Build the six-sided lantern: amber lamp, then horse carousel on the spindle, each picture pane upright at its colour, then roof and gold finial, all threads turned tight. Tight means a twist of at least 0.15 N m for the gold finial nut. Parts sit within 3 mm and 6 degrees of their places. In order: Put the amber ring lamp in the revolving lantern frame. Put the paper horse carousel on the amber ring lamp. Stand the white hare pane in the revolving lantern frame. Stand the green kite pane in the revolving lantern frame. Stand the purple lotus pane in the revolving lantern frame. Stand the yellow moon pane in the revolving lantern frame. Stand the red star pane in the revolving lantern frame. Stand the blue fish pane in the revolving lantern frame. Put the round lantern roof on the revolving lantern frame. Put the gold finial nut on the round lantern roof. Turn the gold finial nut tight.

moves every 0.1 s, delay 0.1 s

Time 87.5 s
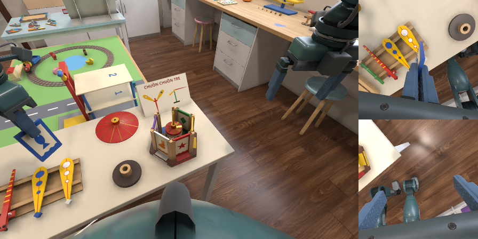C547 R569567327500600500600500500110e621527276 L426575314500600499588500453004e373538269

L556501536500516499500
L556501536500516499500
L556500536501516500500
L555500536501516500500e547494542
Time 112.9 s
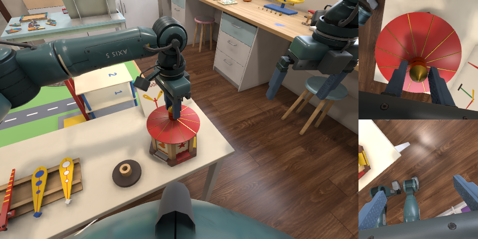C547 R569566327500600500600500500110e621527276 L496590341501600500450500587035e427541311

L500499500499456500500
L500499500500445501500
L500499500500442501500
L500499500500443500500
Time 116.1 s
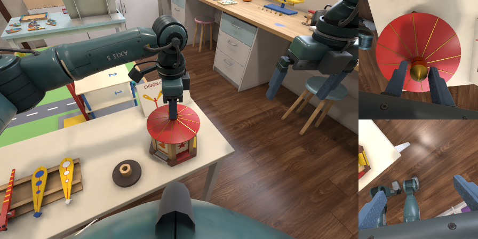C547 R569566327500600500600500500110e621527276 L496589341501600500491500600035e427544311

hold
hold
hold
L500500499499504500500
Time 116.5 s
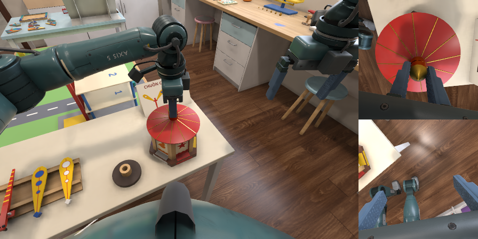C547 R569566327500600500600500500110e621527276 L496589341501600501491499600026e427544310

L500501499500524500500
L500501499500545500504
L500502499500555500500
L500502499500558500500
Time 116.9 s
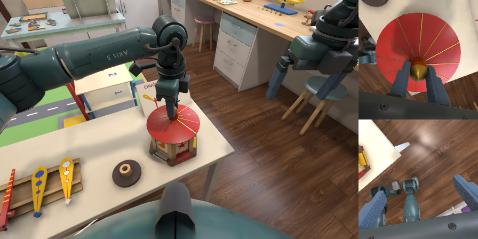C547 R569567327500600500600500500110e621527276 L496589341501600500533500595026e427544311

L500503499500559500500
L500503499500559499500
L500503499500559499500
L500503499500558500500
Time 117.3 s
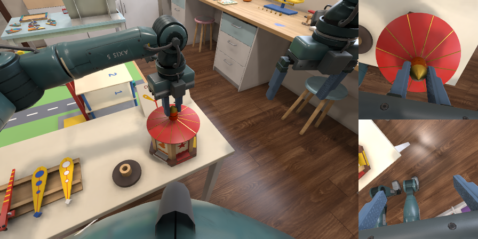C547 R569567327500600500600500500110e621527276 L496589341501600500592499539026e427543311

L500502499500558500500
L499502499500559500500
L499502499500559499500
L499502499500557499500
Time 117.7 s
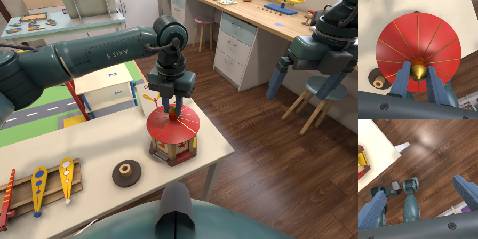C547 R569567327500600500600500500110e621527276 L496589341500600500591500458026e427542311

L499502499500559500500
L499502499500559500500
L499502499500558500500
L499502500500559500500
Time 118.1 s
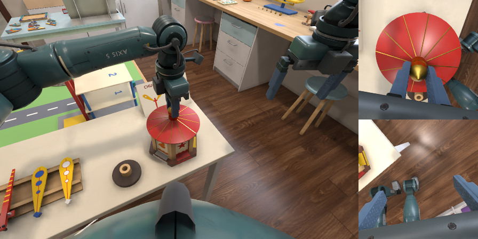C547 R569567327500600500600500500110e621527276 L496589341501600500520500402026e427542311

L499502500500559500500
L499502500500558500500
L499502500500558500500
L499502500500558500500
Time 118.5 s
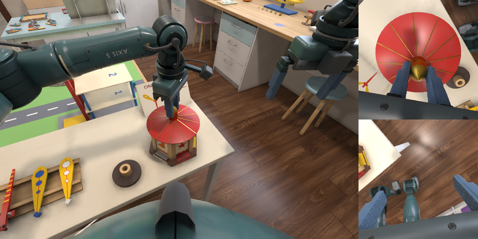C547 R569566327500600500600500500110e621527276 L496589341501600500449500414026e427541311

L499502500500558500500
L499502500500559499500
L500502500500559499500
L500502500501558499500
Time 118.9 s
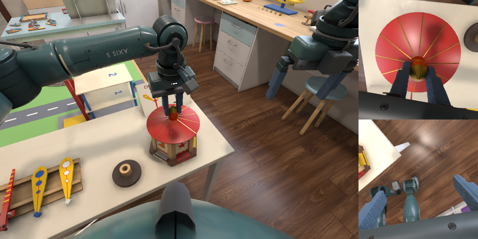C547 R569566327500600500600500500110e621527276 L496589341501600500400500490026e427541311

L500502500501558499500
L500502500500558500500
L500502500500559500500
L500502500500555500500
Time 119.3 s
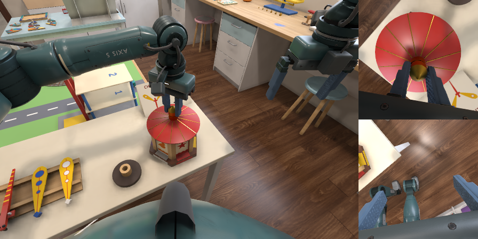C547 R569566327500600500600500500110e621527276 L496589341500600500426500567026e427540311

L500502500500536500500
hold
L500502500500503500500
hold
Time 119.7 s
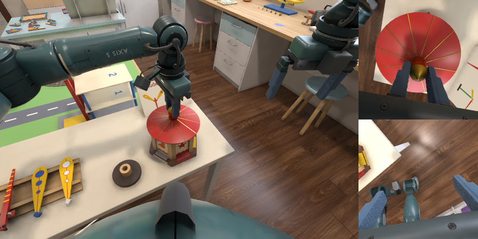C547 R569566327500600500600500500110e621527276 L496589341500600500450500587026e427540311

hold
L500502500500500500510
L500502500500500500509
hold
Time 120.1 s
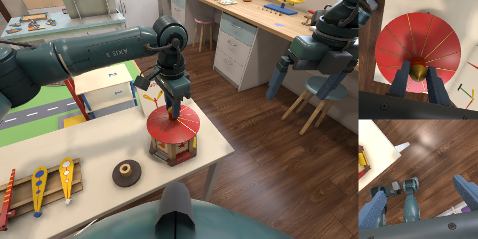C547 R569566327500600500600500500110e621527276 L496590341500600500451500587033e427540311

hold
L500500500500496500500
L500500500500477500500
L500500500500456500500
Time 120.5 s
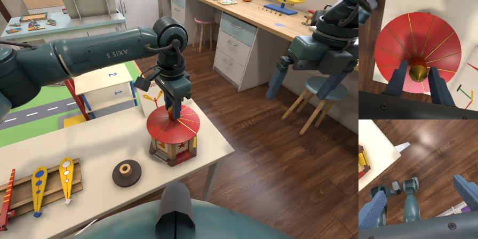C547 R569566327500600500600500500110e621527276 L496590341500600500440500580035e427541311

L500499500500444500500
L500499500499443500500
L500499500499442500500
L500500500500442500500
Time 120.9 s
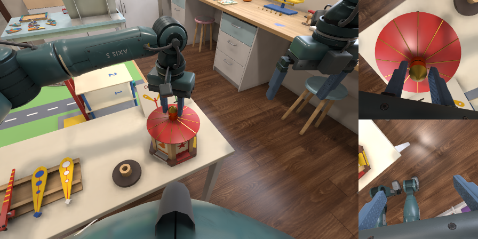C547 R569566327500600500600500500110e621527276 L496590341501600500402501521035e427541311

L500499500500442501500
L500499500500442500500
L500499500500443500500
L499500500500442500500
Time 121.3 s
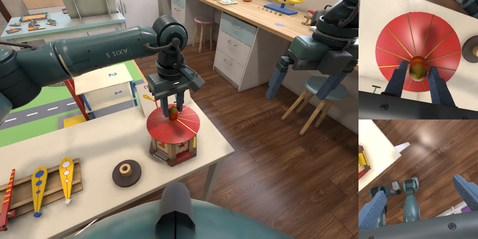C547 R569566327500600500600500500110e621527276 L496589341501600500419501441035e427541311

L500500500499443500500
L500500500499442500500
L500500500500441501500
L500500500500442501500
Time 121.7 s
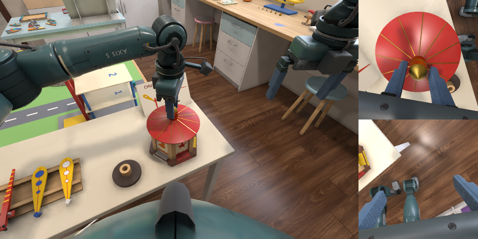C547 R569566327500600500600500500110e621527276 L496589341501600500500500400035e427541311

L500500499500443500500
L500500500500443500500
L500500500500442500500
L500500500500442501500
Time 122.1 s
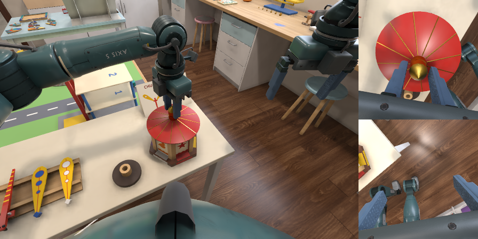C547 R569566327500600500600500500110e621527276 L496589341501600500566500425035e427542311

L500500500499442501500
L500500500499443500500
L500500500500443500500
L500500500500443501500
